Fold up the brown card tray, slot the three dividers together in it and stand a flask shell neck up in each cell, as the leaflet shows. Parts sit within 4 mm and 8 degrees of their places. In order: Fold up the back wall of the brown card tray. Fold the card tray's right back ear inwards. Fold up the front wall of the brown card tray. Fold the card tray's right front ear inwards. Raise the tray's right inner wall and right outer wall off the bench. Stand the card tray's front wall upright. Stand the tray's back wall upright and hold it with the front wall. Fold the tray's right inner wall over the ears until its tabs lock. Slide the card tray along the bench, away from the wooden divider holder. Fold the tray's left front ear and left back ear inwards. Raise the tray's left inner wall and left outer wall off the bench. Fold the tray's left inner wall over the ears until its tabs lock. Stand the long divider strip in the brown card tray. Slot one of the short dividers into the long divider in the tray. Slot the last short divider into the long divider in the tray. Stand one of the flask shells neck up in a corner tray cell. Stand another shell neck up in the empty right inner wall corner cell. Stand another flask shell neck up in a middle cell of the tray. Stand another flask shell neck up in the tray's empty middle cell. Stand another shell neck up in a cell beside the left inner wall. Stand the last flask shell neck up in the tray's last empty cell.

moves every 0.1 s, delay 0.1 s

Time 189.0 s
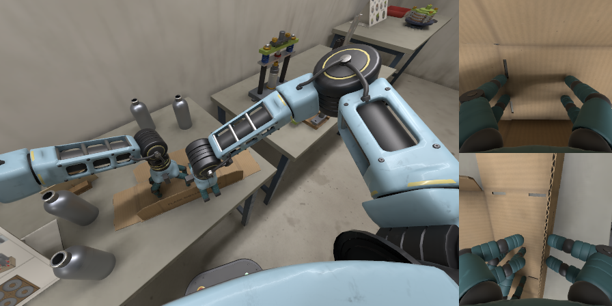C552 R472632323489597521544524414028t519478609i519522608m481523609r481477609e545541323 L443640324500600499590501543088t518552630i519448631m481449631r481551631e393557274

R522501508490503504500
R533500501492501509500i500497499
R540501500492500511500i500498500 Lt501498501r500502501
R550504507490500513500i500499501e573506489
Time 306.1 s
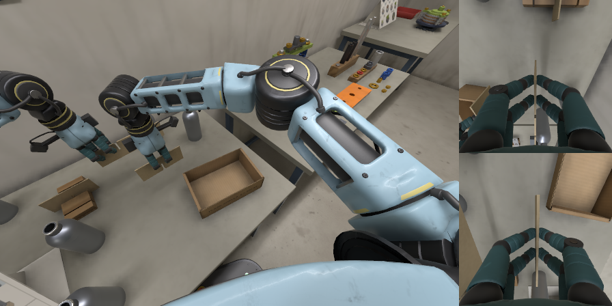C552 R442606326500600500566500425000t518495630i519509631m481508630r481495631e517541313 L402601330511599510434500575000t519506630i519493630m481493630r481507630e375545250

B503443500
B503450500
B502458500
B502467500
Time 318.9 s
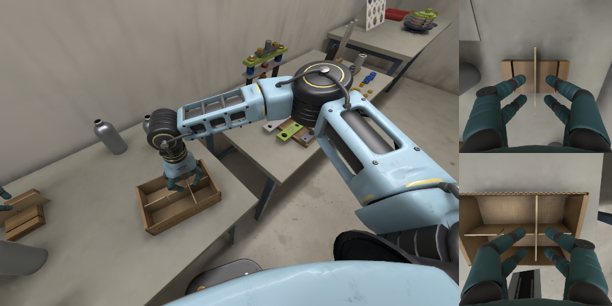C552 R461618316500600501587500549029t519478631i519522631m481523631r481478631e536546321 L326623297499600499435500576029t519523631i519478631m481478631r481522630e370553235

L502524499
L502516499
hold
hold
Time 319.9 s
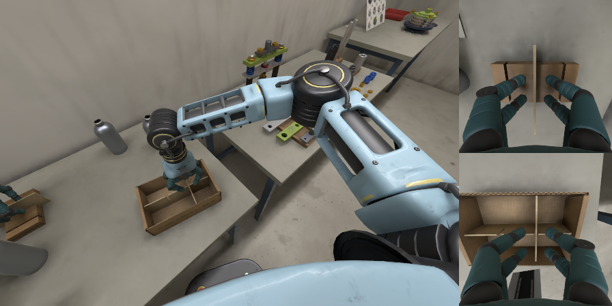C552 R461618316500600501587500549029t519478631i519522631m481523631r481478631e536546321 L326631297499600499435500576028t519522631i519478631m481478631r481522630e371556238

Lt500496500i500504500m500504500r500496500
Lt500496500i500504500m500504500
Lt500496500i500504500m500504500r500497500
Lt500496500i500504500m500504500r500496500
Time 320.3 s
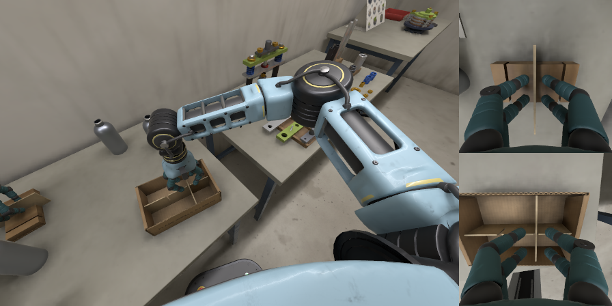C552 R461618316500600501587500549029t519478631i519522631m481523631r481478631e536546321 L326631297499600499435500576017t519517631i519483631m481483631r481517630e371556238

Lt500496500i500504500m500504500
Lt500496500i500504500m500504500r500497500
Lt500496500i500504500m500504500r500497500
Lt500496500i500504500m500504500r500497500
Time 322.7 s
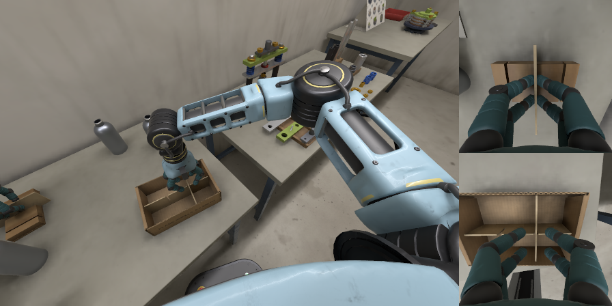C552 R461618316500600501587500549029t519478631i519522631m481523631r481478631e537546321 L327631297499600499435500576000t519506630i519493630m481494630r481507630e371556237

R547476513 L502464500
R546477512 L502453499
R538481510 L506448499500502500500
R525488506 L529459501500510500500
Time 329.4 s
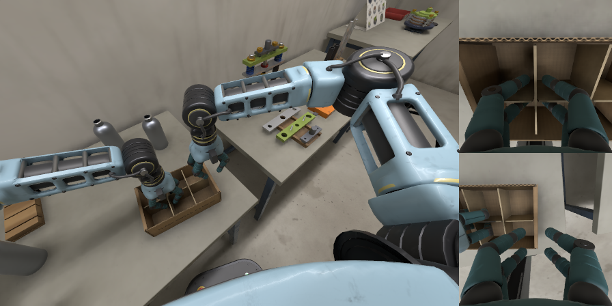C552 R479608321499600501587500549029t519478631i519522631m481523631r481478631e555541321 L445632307500600499587501549022t519520631i519481631m481481631r481519631e385554265

Li500499500
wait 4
L500498499
L500492499
L500483499
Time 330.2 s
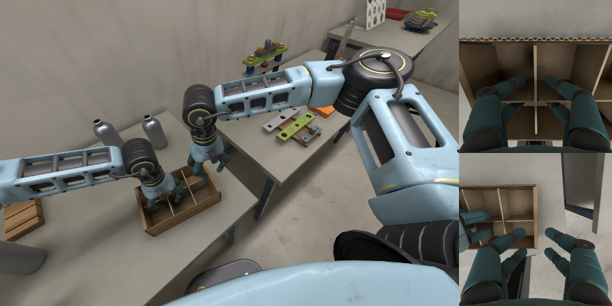C552 R479608321499600501587500549029t519478631i519522631m481523631r481478631e555541321 L445632307500600499587501549029t519522631i519477631m481478631r481522631e385554265

L501468499
L501457499
L501462499
L500477500500500500500
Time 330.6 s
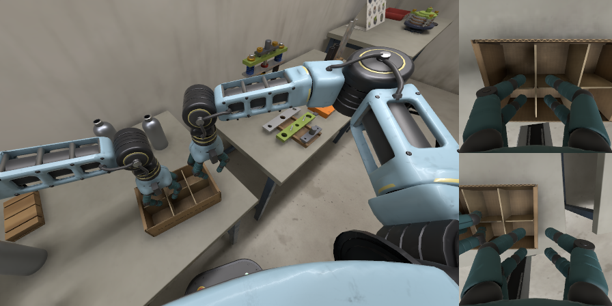C552 R479608321499600501587500549029t519478631i519522631m481523631r481478631e555541322 L445620307500600500587500549029t519522631i519478631m481478631r481522631e384549263

hold
hold
hold
hold
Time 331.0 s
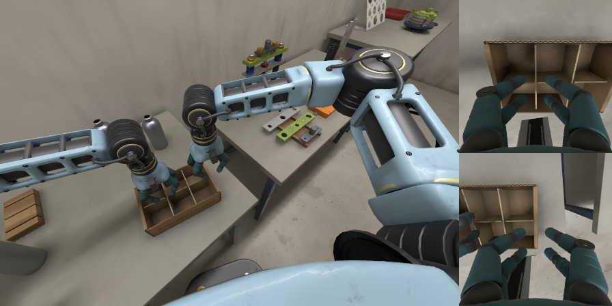C552 R479608321500600501587500549029t519478631i519522631m481523631r481478631e555541321 L445618307500600500587500549029t519522631i519478631m481478631r481522631e384548263

R501497499 L501498498
R500492499e499492500 L501492499e501491501
R500484499e499484500 L501484499e501482501
R500475499e499476500 L501474499e501474501
R501467499e500472500 L501467499e500471500
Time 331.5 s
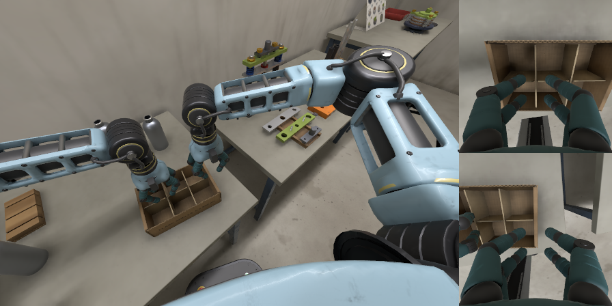C552 R479608321499600501587500549029t519478631i519522631m481523631r481478631e555541321 L445618307500600500587500549029t519522631i519478631m481478631r481522631e384548263

R501466499e500470500 L501466499e500470500
R501467499e500470500 L500468499e500470500
R501470499e499471500 L500470499e500471500
R501471499e499472500 L500472499e500472500
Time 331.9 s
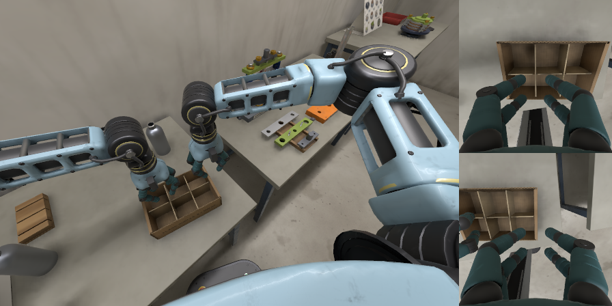C552 R479607321499600501587500549029t519478631i519522631m481523631r481478631e555540321 L445616307500600500587500549029t519522631i519478631m481478631r481522631e384547263

R501472499e499473500 L501472499e500473500
R501474499e499474500 L501474499e500474501
R500477499e499475501 L501477499e501475501
R500484499e498481501 L501484499e501480501
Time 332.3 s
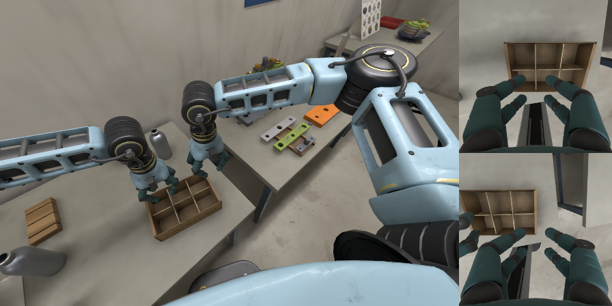C552 R480606321500600501587500549029t519478631i519522631m481523631r481478631e556540321 L445616307500600500587500549029t519522631i519478631m481478631r481522631e384547263

L500491499
hold
hold
hold
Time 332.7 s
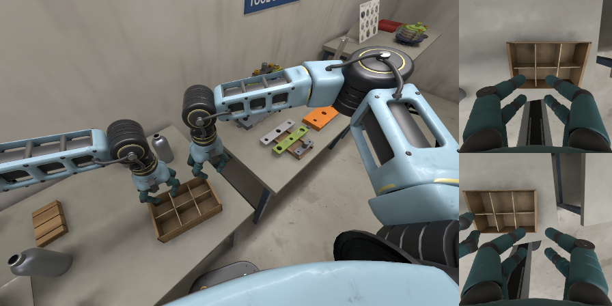C552 R479609321500600501587500549029t519478631i519522631m481523631r481478631e555541322 L445618307500600500587500549029t519522631i519478631m481478631r481522631e384548263

L501499499
hold
R501499499 L498499498t500506500i500494500m500494500r500506500
L485500492
L468500484
L448500474
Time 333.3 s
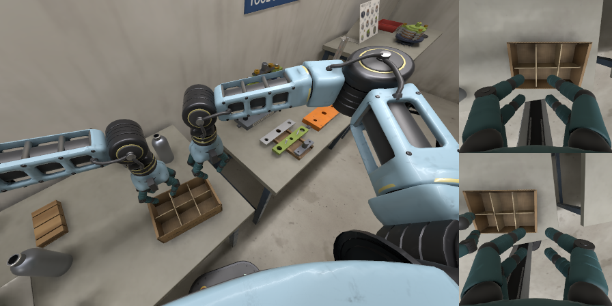C552 R479608321499600501587500549029t519478631i519522631m481523631r481478631e555541321 L444618306500600500587500549036t519527631i519474631m481474631r481526631e383548262

L435500467
L427500464
L424500463
L424500463
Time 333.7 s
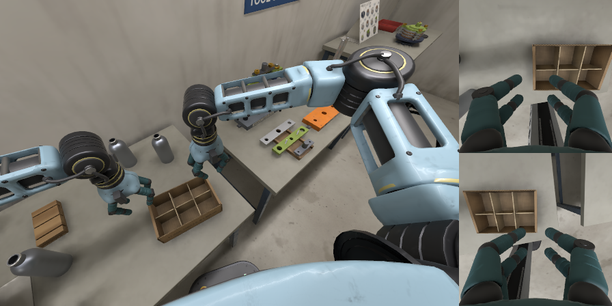C552 R480608321499600501587500549029t519478631i519522631m481523631r481478631e556541322 L422618296500600500587500549040t519528631i519472631m481472631r481528631e371550237

L424501463
L424501462500500501500
L423500462
L423500462
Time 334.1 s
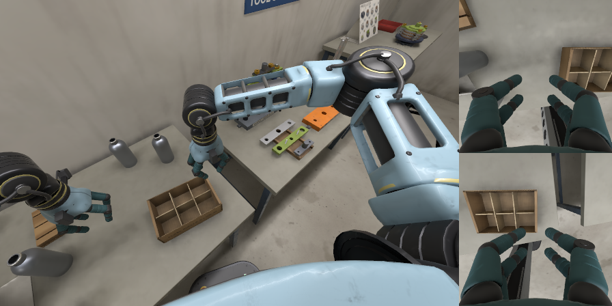C552 R479608322499600501587500549029t519478631i519522631m481523631r481478631e556541322 L400619286501600500587499549041t519528631i519472631m481472631r481528631e369552217

L423500462
L423500463e514507457
L425500463e513509465
L434500468e510507475
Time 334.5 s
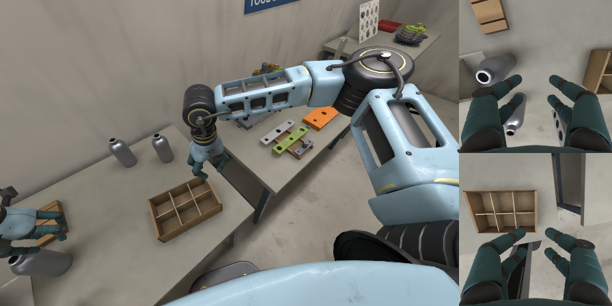C552 R479608322499600501587500549029t519478631i519522631m481523631r481478631e556541322 L376619274501600501587499549041t519528631i519472631m481472631r481528631e372554198

L447500473
L467500483
L483499491
hold
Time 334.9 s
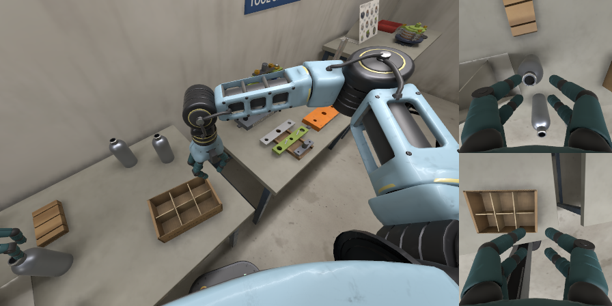C552 R480608322500600501587500549029t519478631i519522631m481523631r481478631e556541322 L357620265501600500587499549041t519528631i519472631m481472631r481528631e375556191

hold
L501499499
hold
hold
hold
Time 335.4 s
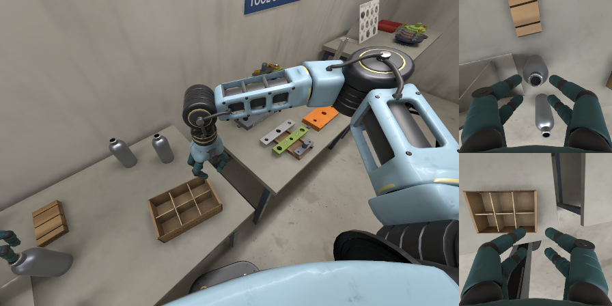C552 R480608322500600501587500549029t519478631i519522631m481523631r481478631e556541322 L355619264500600500587500549041t519528631i519472631m481472631r481528631e375556191

hold
L502498500
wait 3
L502508499t500495500i500505500m500505500r500495500
L503517499
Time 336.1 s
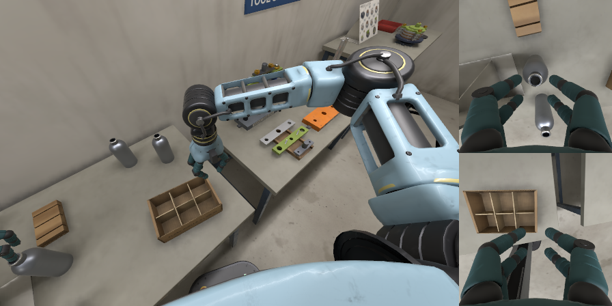C552 R480608322500600501587500549029t519478631i519522631m481523631r481478631e556541322 L355619265500600500587500549040t519528631i519472631m481472631r481528631e375556191

L503525499i500505500m500505500r500495500
L502527499t500496500i500505500m500505500r500494500
L501523499t500496500i500505500m500505500r500495500
L501517499t500496500i500505500m500505500r500495500
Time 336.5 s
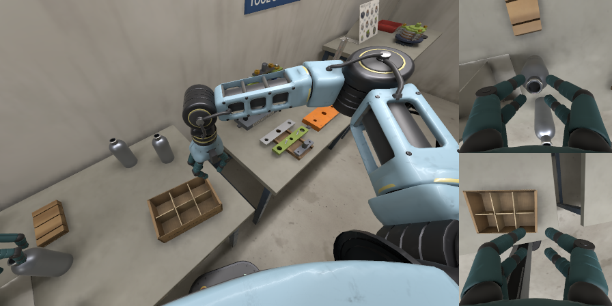C552 R480608322500600501587500549029t519478631i519522631m481523631r481478631e556541322 L356627265500600500587500549028t519522631i519478631m481478631r481522631e375556192

Lt500496500i500505500m500505500r500494500
Lt500496500i500505500m500505500r500495500
Lt500496500i500505500m500505500r500494500
Lt500496500i500505500m500505500r500494500
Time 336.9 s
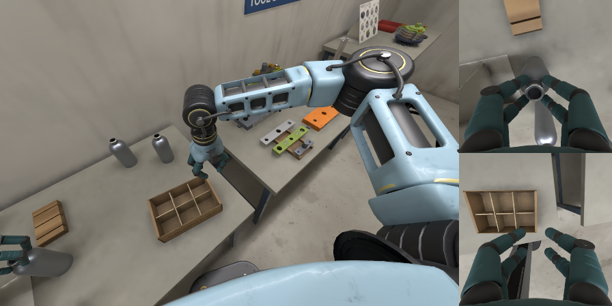C552 R480608322500600501587500549029t519478631i519522631m481523631r481478631e556541322 L356630265500600500587500549018t519517631i519483631m481483631r481516631e374555193

Lt500496500i500505500m500505500r500495500
Lt500496500i500505500m500505500r500494500
Lt500496500i500505500m500505500r500494500
Lt500496500i500505500m500505500r500494500
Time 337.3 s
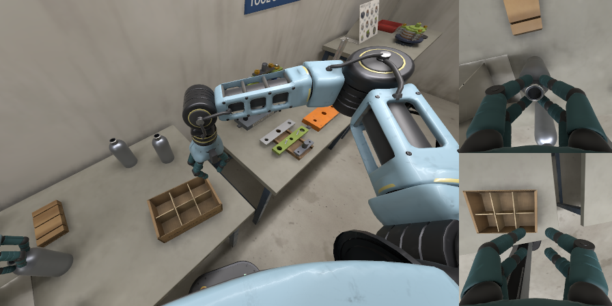C552 R480608322500600501587500549029t519478631i519522631m481523631r481478631e556541322 L356630265500600500587500549008t519513631i519489631m481489631r481510631e374555193

Lt500496500i500505500m500505500
Lt500496501i500506500m500505500
Lt500495500
Lt500498500i500503499m500503499r500496499
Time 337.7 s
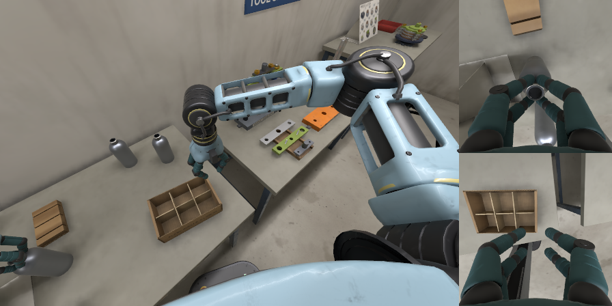C552 R480608322500600501587500549029t519478631i519522631m481523631r481478631e556541322 L356630265500600500587500549001t519508632i519492632m481492632r481507632e374555193

Lt500495498i500510496m500510496r500490496
Lt500491495i500516492m500516492r500484492
R510500502 L501497499t500489494i500520490m500520490r500480490
R526500507 L501492499
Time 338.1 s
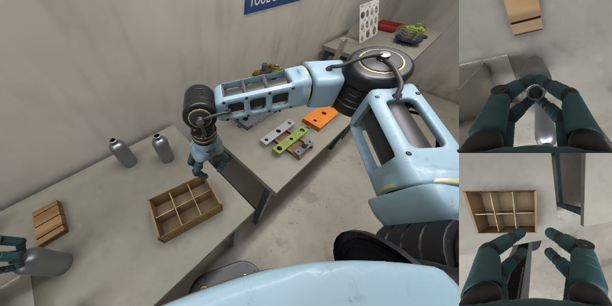C552 R480608322500600501587500549029t519478631i519522631m481523631r481478631e556541322 L356630265500600500587500549000t519505630i519493632m481495631r481506632e374555193

R546499513 L505476501
R564499518 L512453504m500517491
R570499518 L526441509e501502499
R565500516 L542442515
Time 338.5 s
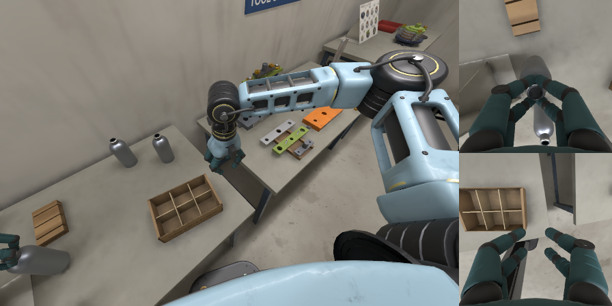C552 R494608326499600501587500549029t519478631i519522631m481523631r481478631e568542320 L358622265500600500587500549000t519505630i519494632m481495631r481506632e376555191

R548500512 L557456522
R527500507 L567472527
L573484530
L576491530
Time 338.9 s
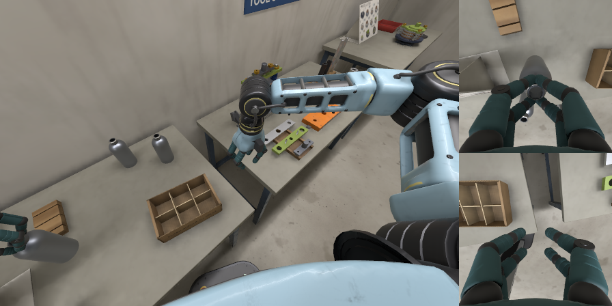C552 R508608330499600501587501549029t519478631i519522631m481523631r481478631e582543314 L374608273499600500587501549000t519505630i519494632m481495631r481506632e373555195

L578494530
L580495529
L580495530e494485568
L580495530e500481575
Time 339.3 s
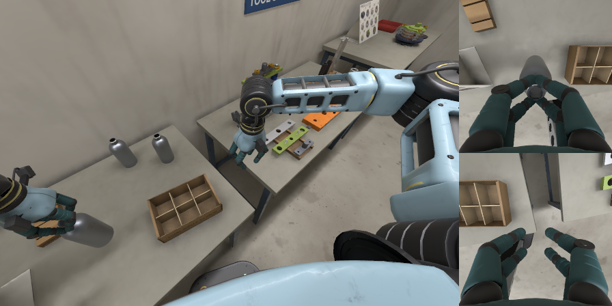C552 R508608330500600501587500549029t519478631i519522631m481523631r481478631e583543314 L399606283499600500587501549000t519505630i519494632m481495631r481506632e369551210

L579495530e507481579
L578494530e516483582
L579494530e525484582
L579495530
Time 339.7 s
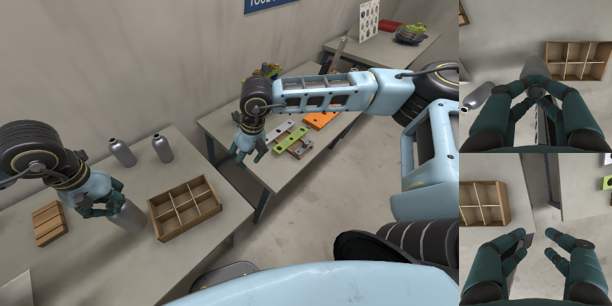C552 R508608330500600501587500549029t519478631i519522631m481523631r481478631e583543314 L423605293499600500587501549000t519505630i519494632m481495631r481506632e370546234

L579495530
L579495530
L580495530
L579495530
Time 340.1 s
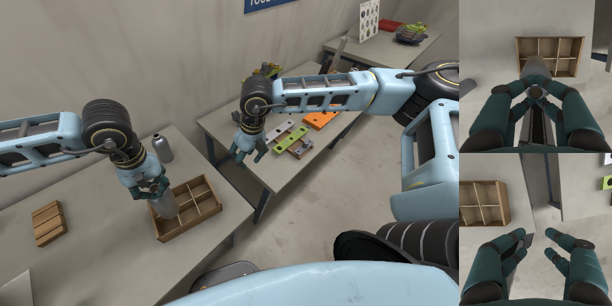C552 R508608330500600501587500549029t519478631i519522631m481523631r481478631e583543313 L451603304499600499587501549000t519505630i519494632m481495631r481506632e387541265

L571498526
L556503520e547500534
L537506512e530502520
L519505506e516501510
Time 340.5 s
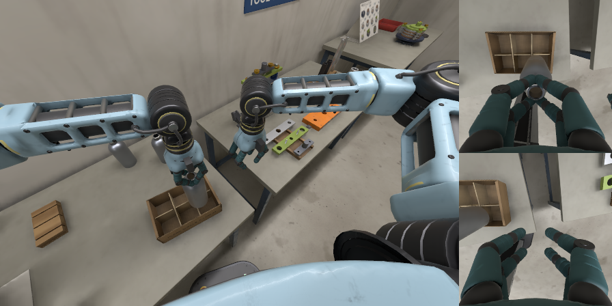C552 R508608330499600501587500549029t519478631i519522631m481523631r481478631e582543313 L469603311499600499587501549000t519505630i519494632m481495631r481506632e400541277

Le507500504
hold
hold
hold
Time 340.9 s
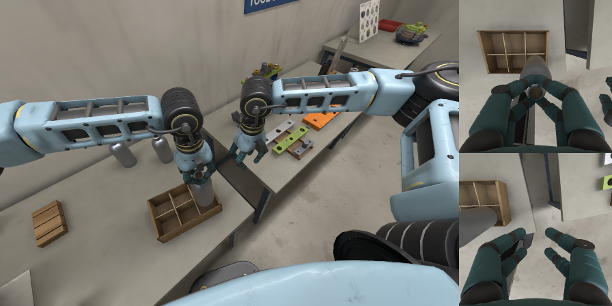C552 R508608330499600501587500549029t519478631i519522631m481523631r481478631e583543313 L473605313499600500587500549000t519505630i519494632m481495631r481506632e404541279

hold
hold
L499499498
L498499498
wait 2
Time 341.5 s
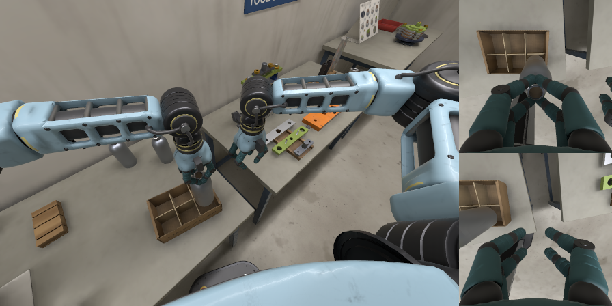C552 R508608330499600501587500549029t519478631i519522631m481523631r481478631e582543313 L472605312500600500587500549000t519505630i519494632m481495631r481506632e404541279

L499499498
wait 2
L500508497
L500516495
L500521495
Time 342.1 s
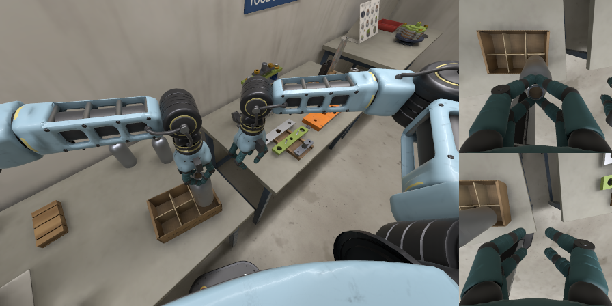C552 R508608330499600501587500549029t519478631i519522631m481523631r481478631e582543313 L472606312500600500587500549000t519505630i519494632m481495631r481506632e404541279

L500519496
L503513497
L506507497
L507503497
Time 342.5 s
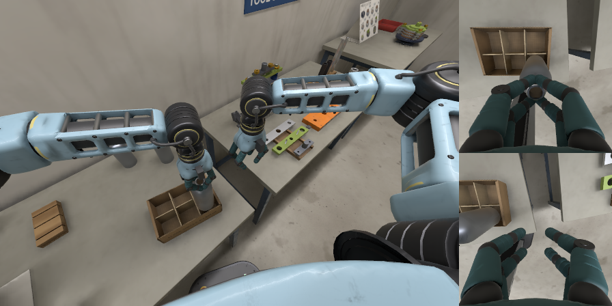C552 R508608330499600501587500549029t519478631i519522631m481523631r481478631e583543313 L473612311500600500587500549000t519505630i519494632m481495631r481506632e404544280

L505502497
L502504498
L499508498500500499500
L497518499
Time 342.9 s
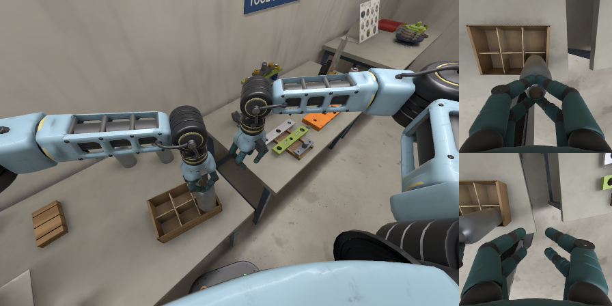C552 R508608330499600501587500549029t519478631i519522631m481523631r481478631e582543313 L474613311500600500587500549000t519505630i519494631m481495631r481506632e405545280

L496529499
L497535500
L498536499
L498528500
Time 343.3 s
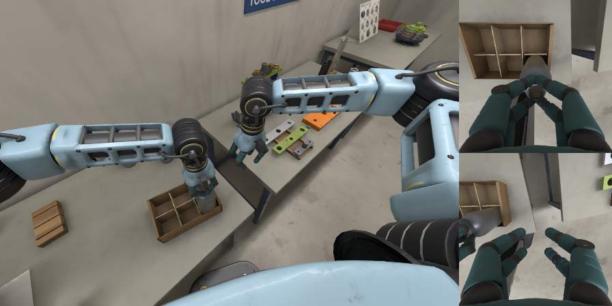C552 R508608330499600501587500549029t519478631i519522631m481523631r481478631e583543313 L474623311500600500587500549000t519505630i519494632m481495631r481506632e405549281

L498520499
L498511500
hold
hold
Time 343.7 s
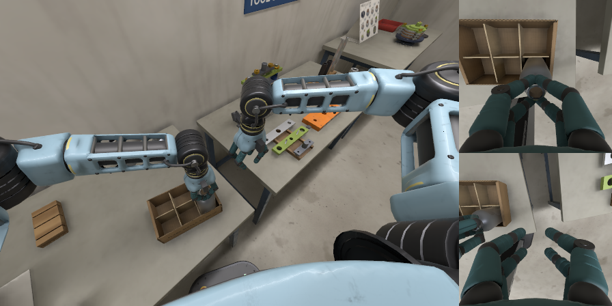C552 R508608330499600501587500549029t519478631i519522631m481523631r481478631e582543313 L473629311500600500587500549000t519505630i519494632m481495631r481506632e406553281

hold
L499502499i500517491r500482490
Lt499499498i500508495m500508495r500491494
Lt499513501i500491499m500490499r500509499
Lt500522501i500479500m500478500r500521500
Lt500522501i500476500m500478500r500522500
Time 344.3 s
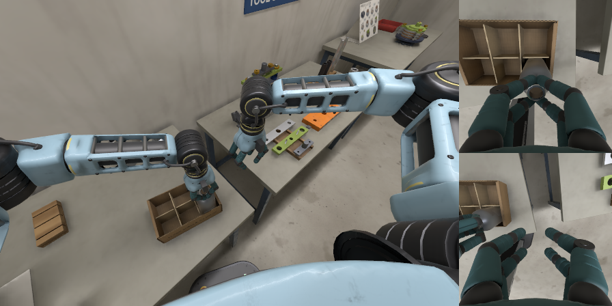C552 R508608330499600501587500549029t519478631i519522631m481523631r481478631e582543314 L473630312500600500587500549003t519511630i519492630m481492630r481508631e406553281

Li500481500m500483500r500518500
Lt500505500i500492500m500492500r500508500
Lr500503500
Lt500499500
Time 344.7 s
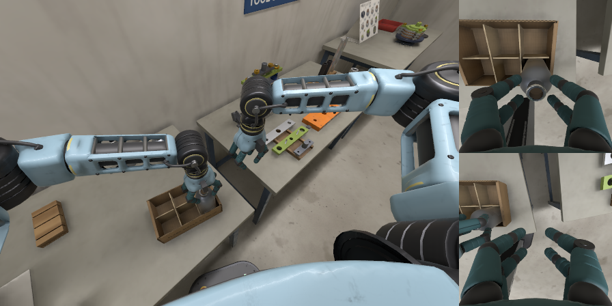C552 R508608330499600501587500549029t519478631i519522631m481523631r481478631e582543314 L473630312500600500587500549042t519529631i519471631m481472631r481528631e406553281

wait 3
L500498499
L500493498
L500486498
L499476499
L499467499
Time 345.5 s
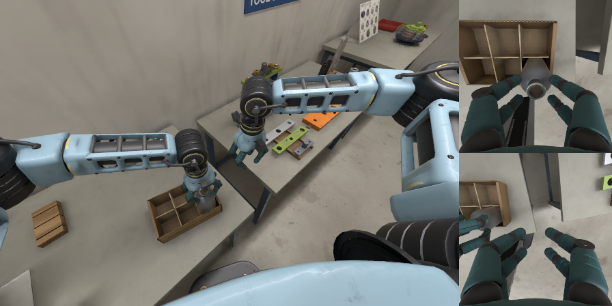C552 R508608330499600501587500549029t519478631i519522631m481523631r481478631e582543313 L473628311500600500587500549041t519528631i519471631m481472631r481528631e406552281

L500464499
L500467498
L500477499
hold
